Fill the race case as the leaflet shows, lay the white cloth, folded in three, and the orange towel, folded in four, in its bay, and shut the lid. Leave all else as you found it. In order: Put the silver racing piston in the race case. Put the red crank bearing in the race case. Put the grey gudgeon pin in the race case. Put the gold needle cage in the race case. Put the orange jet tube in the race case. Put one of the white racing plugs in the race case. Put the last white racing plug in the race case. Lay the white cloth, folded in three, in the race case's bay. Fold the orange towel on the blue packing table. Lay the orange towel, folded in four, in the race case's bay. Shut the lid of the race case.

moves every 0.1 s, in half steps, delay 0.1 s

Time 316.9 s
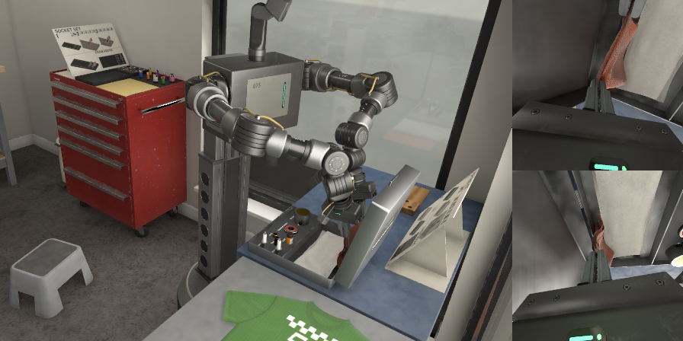C527 R585701535529594518418514555003e506616526 L604701556528591469424540551002e616605618

R464534522504500506500 L459532528509500513500
R460538527505500507500 L455536531511500514500
R456542529505500507500 L452540532512500515500e496522495
R455544531505500507500 L449542535512500517500
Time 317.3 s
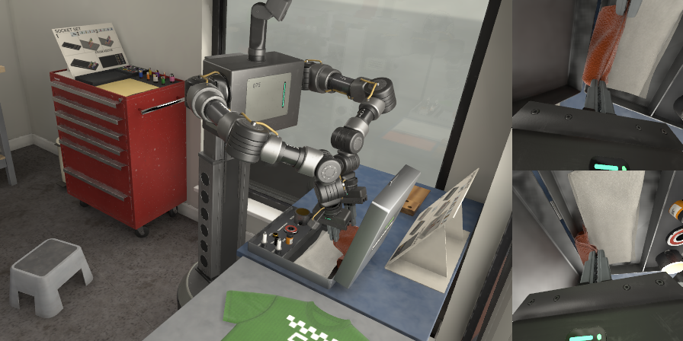C527 R577708540524595521417509555003e502620525 L595708562518595475420529553002e616610618

R452546532505500507500 L446546535512500517500
R452544532505500507500 L445548537510500516500
R452544532504500509500 L446548535510500516500
R460538525505500507500 L455540531509500513500
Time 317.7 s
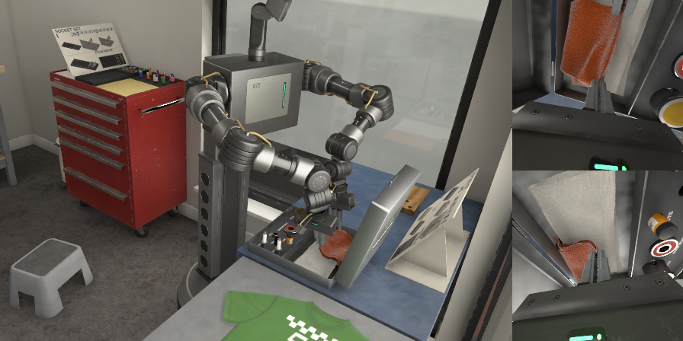C527 R567718547520595524417503556003e498626523 L584718569507598482418516555002e616617618

R469530520504500505500 L465530525508500511500
R479522514 L473524518505500507500
R483516512 L480518512
R490508506 L489510508501500503500
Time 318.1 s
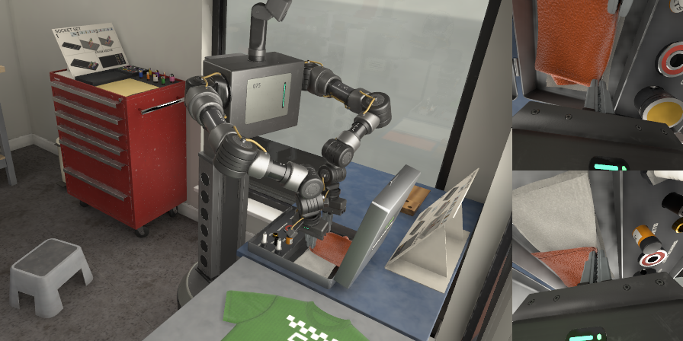C527 R562723550518595526417500556003e495630523 L578723573502599486417509555002e615622617

hold
hold
R500500500499500502500
Re506492501
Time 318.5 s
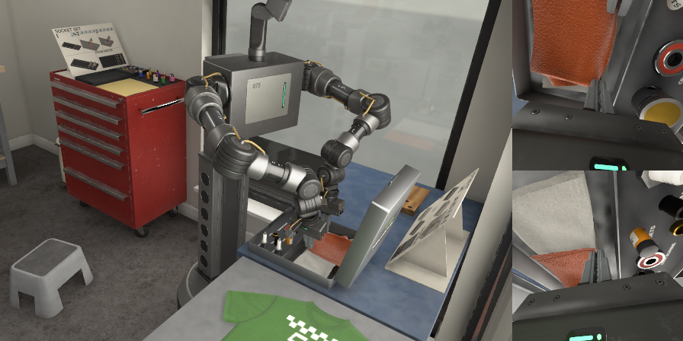C527 R562723550517595526417500556003e495630523 L577724574501599486417509555002e615623618

Le496492495
hold
hold
R500500500
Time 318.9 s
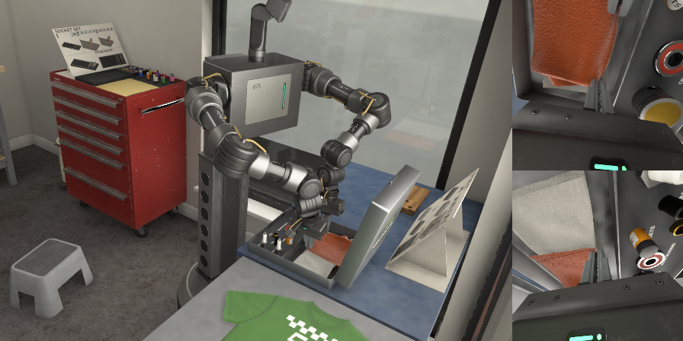C527 R562723550517595526417500556003e496630523 L577724574501599486417509555002e615622617

hold
R502492501 L502492501
R505478498 L505478498499500497500
R509462496499500497500 L510460494496500494500
R510452494 L513448491494502490500
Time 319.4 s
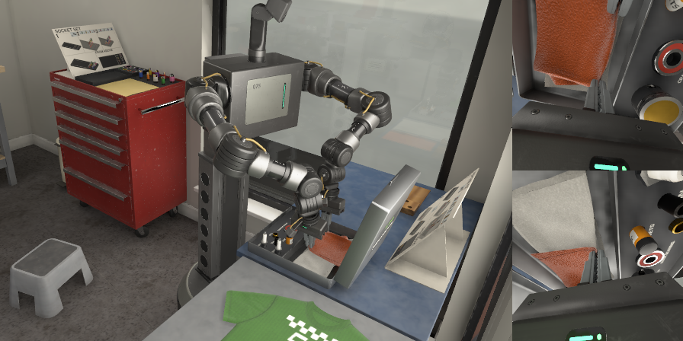C527 R563721550517595525417500556003e495627522 L578721573502599486417510555002e615618617

R517444488497500496500 L522442487493500487500
R526442484498500495500 L531442480491500487500
R533442479496500494500 L540442475491500487500
R535446475496500495500 L543446473489500486500
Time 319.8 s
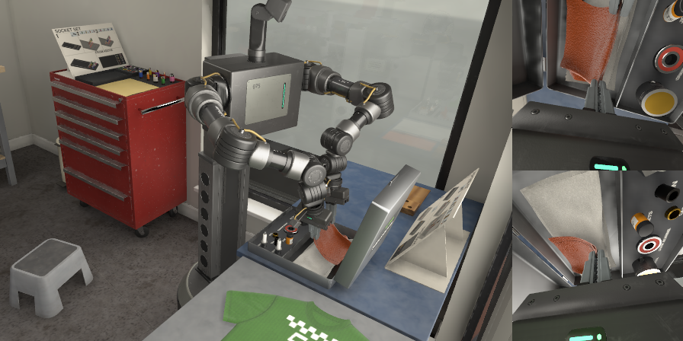C527 R566709547520595524417504556003e496621522 L583709570511597480419520555002e616609618

R540450473496500495500e517462506 L547452470490500484500
R540458473496500494500e521466508 L548458468490500484500e493462501
R541462472496502494500 L550464467488500483500
R545464469495502493500 L552466464488500483500
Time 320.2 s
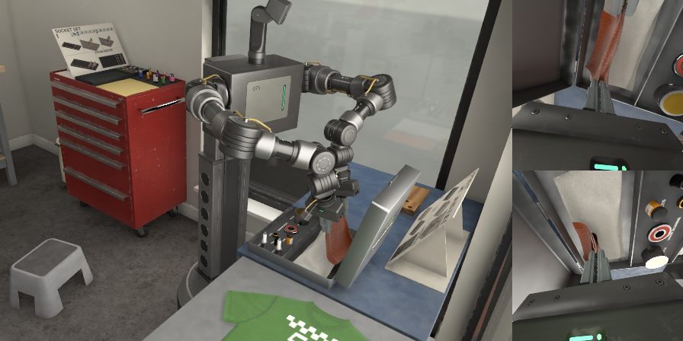C527 R575700542524595522417508555003e500614523 L593700564521594473422532553002e615602618

R545472469495500493500 L551476465488500483500
R548470468495500493500 L552472464488500483500
R540476473496500495500 L544476471490500484500
R530482481497500496500 L533482479493500487500
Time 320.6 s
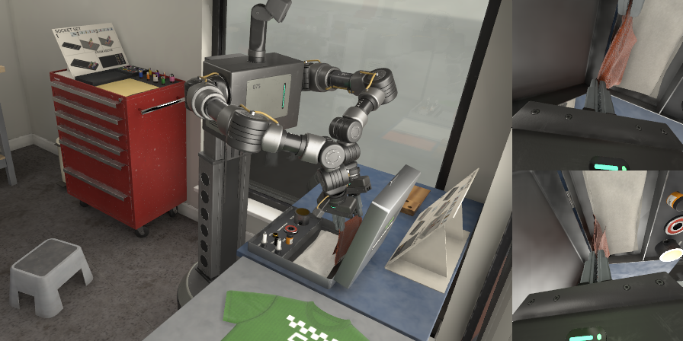C527 R584693536528594519418514555003e505611526 L603694556532589466426545550002e615600618

R515488488 L520488488
L509494496
hold
R500500500
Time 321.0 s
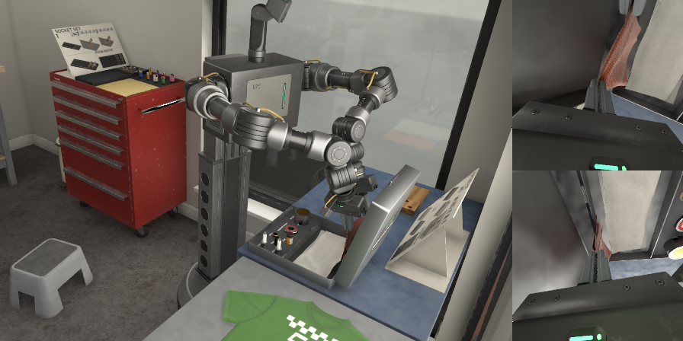C527 R587692534529594518418515555003e507610527 L607692554535586464428550549002e615599619

hold
hold
hold
hold
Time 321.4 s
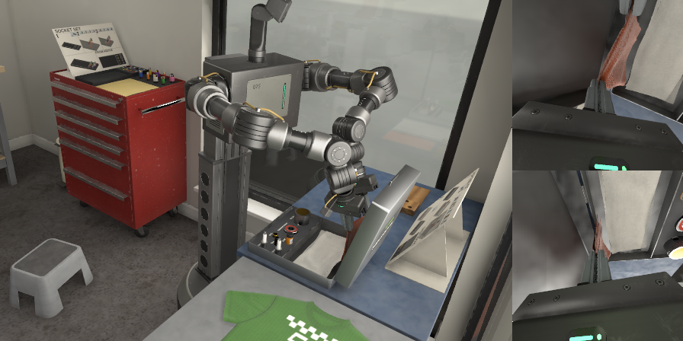C527 R587692534529594518418515555003e507610527 L607692554535586464428550549002e615599619

hold
hold
hold
hold
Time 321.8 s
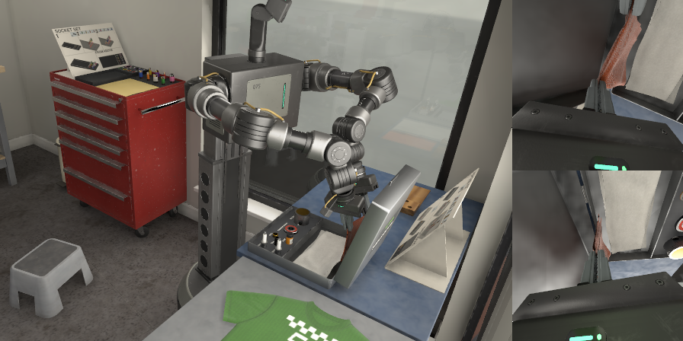C527 R587692534529594518418515555003e507610527 L607692554535586464428550549002e615599619

hold
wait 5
R500510500 L502514496
R500522500 L505526496
R500532500 L505536494e496522491
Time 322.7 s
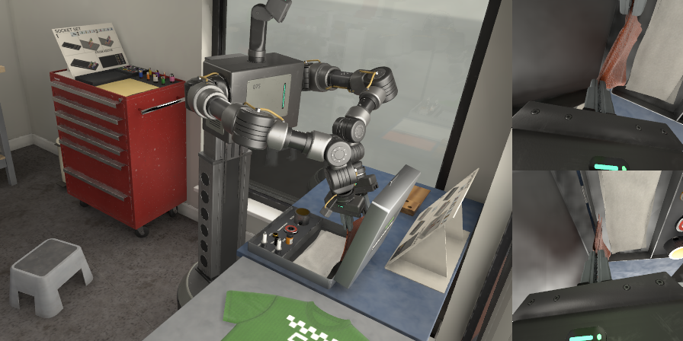C527 R587693534529594518418515555003e507612527 L607694554535586464428550549002e615601618

R497530501 L503534495
R487522509501500503500 L492522503504500509500
R476512517504500506500 L478510516512500520500
R466506523506500510500 L472500524518498527500
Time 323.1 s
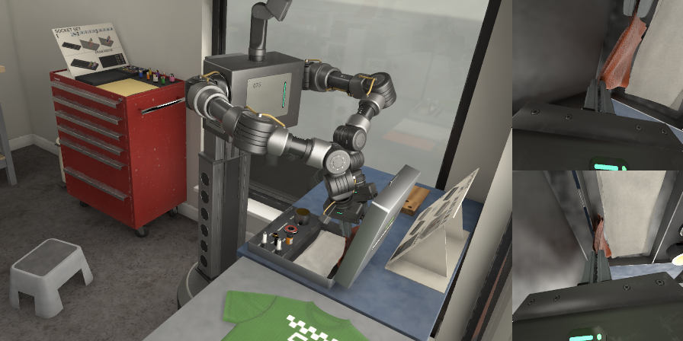C527 R585698535528594519418514555003e506614527 L606700553532589466426545550002e615604618

R459508528508500511500 L465500529520498531500
R456512529506500510500 L456502534522500531500
R454518528506500510500 L451506535522500531500
R456522529504500509500 L447514538519500528500e510508507
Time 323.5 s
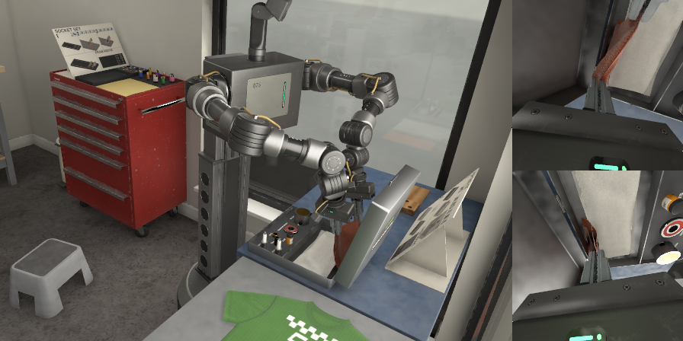C527 R577700540522595523417506556003e503615525 L598700560512597479419522554002e618605620

R459526528505500507500 L447520538517500524500
R462532526 L448528536513500518500
R463538524503500504500 L451534535509500513500
R467542521 L455542531505500507500
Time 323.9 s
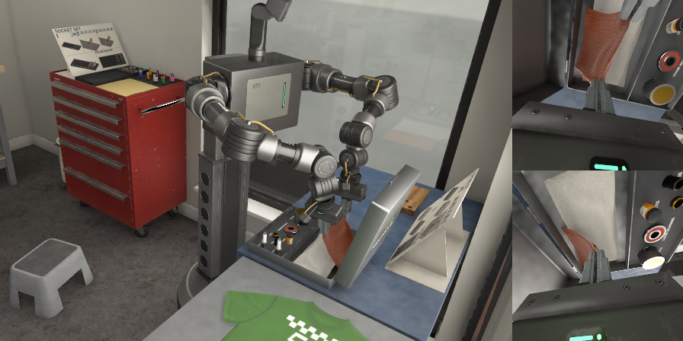C527 R569706546518595526417501556003e498620523 L588705567497599490417503555002e619609620

R472544519e484522496 L460546527503500504500
R478544516 L466550523500500500500
R480544512 L473550518497500496500
R487542509 L479550514495500493500
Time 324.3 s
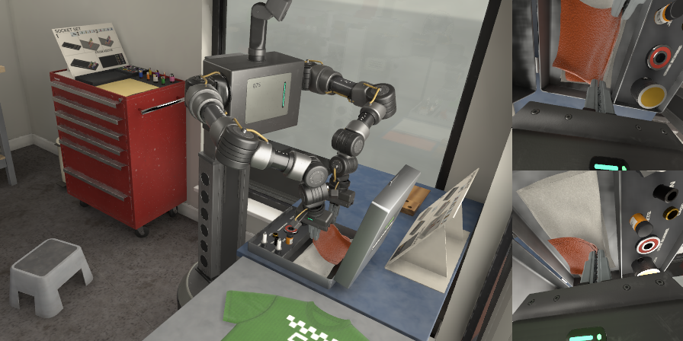C527 R564715549517595526417500556003e496625522 L580714572495599491417501555002e618617619

R490536506 L486544511493500492500
R495528504 L493536505495500493500
R496522503 L496528503496500494500
R499512502
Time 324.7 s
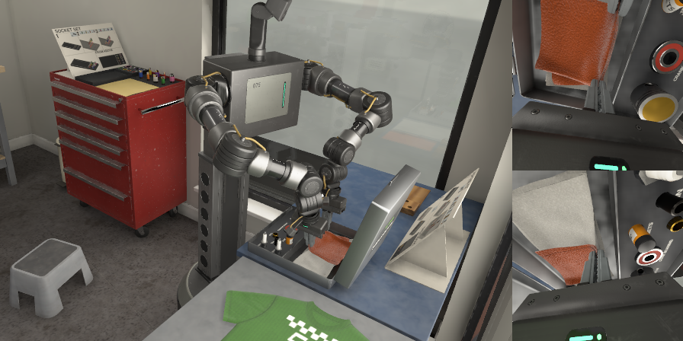C527 R562722551517595526417500556003e495630523 L578723574500599487417507555002e616623618

R500504500
L502500501
R500500500
hold
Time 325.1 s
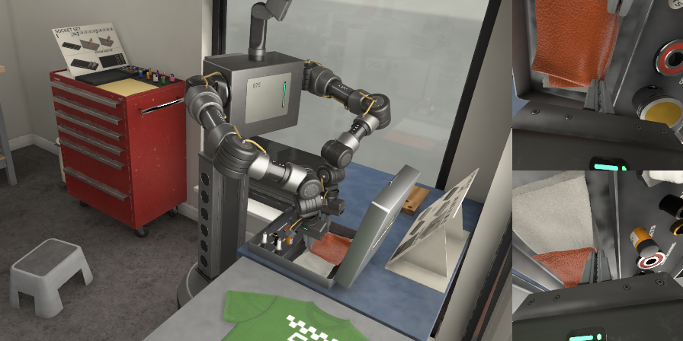C527 R562723551517595526417500556003e496630523 L578724574501599487417509555002e615623618

hold
R500500500500500500510 L500500500500500500510
R500500500500500500509
hold
hold
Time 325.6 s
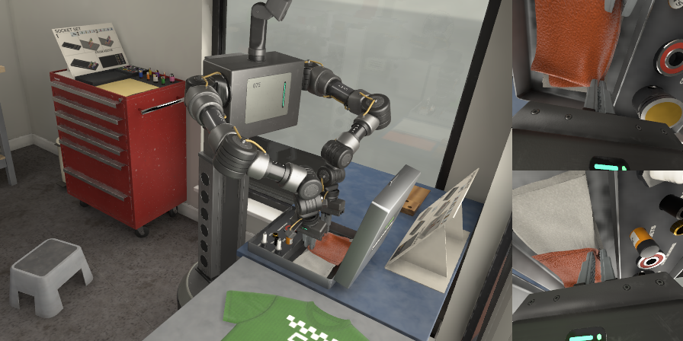C527 R562723550517595526417500556012e496630523 L578724574501599487417509555012e615623618

R495496504 L496498503
R487492509 L493496505
R484480510 L490494506e496490495
R487466507 L487492507
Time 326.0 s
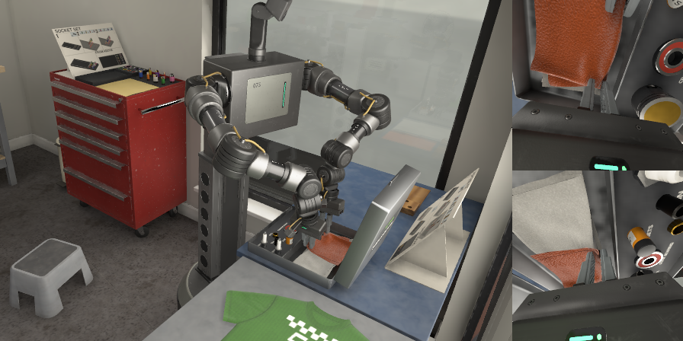C527 R560722552517595526417500556012e494629522 L577724574501599487417509555012e615622617

R494444504 L490490506
R499420502 L493486505
R504400500497494501540e501428494 L496478503
R507392499493484501540e510414498 L499470502
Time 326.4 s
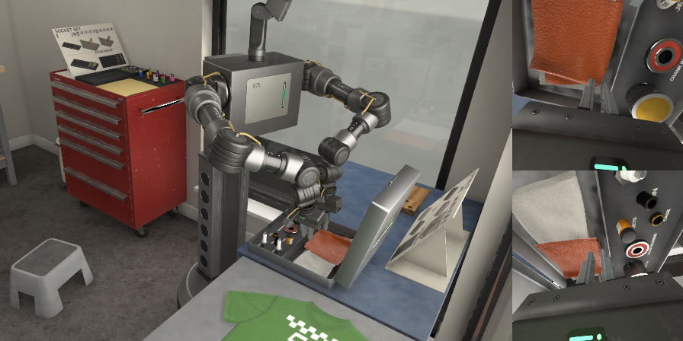C527 R559710552517595526417500555012e492620520 L575721575501599487417509555012e615620617

R511398497490474502540 L499462502
R513410496487466503540 L500452500
R516426495487464503540 L502448501500502500500
R516434495487462503500 L503444504
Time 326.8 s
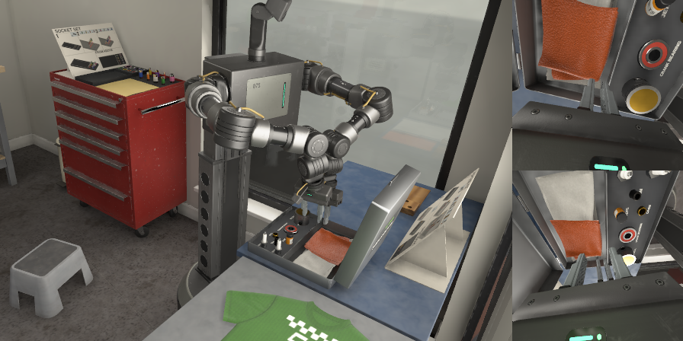C527 R562690551512597521408503538056e497604523 L575713576501599487417509555012e616613618

R516436495487462503500 L507446508500500500538
R516436495486462502500 L512450515
R516438495486464502500 L521458524503500499500e520464519
R517436493486464502500e529422540 L527468534504500500500e525466526
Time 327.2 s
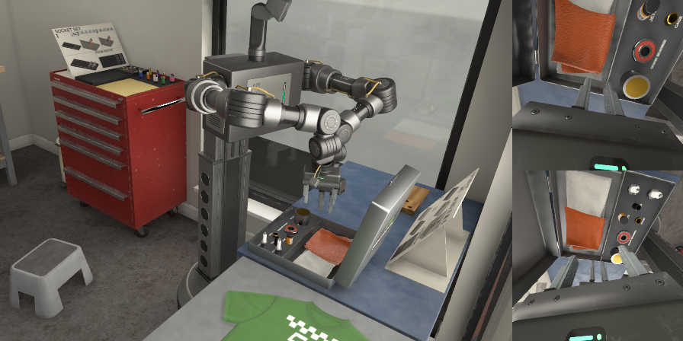C527 R565677550506599514401504512075e503592528 L577702578502599486417509555037e619606621

R520436492486462502500e528416546 L535478541504500500500e533474532
R521436490486462502500e524426546 L540488545504500502500e539484538
R523438489487462500500 L542490546506500501500
R526442489487464500500 L541492548
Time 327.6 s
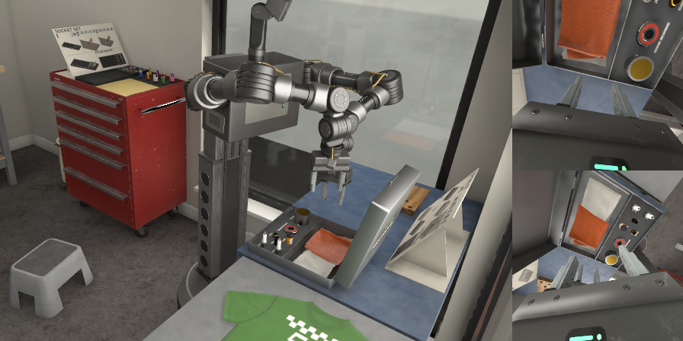C527 R569664548502600506401503486075e508577537 L584698586501599489417507556050e627602628

R529444483486464497500 L541490548504500500500
R533444483487462495500 L541490548504500500500
R536446482487462495500 L541490548506500501500
R539448481488462494500 L541492548
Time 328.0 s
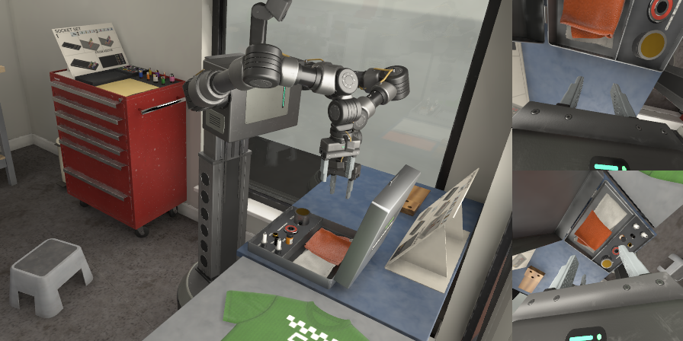C527 R575652545504600497409503460075e512568545 L592696596501600493417505556050e634600637

R542452479488464494500 L542492546504500500500
R545452473488462492500 L543492547504498500500
R545454473488462492500 L540492545506498501500e527486548
R545454473488462492500 L537492546
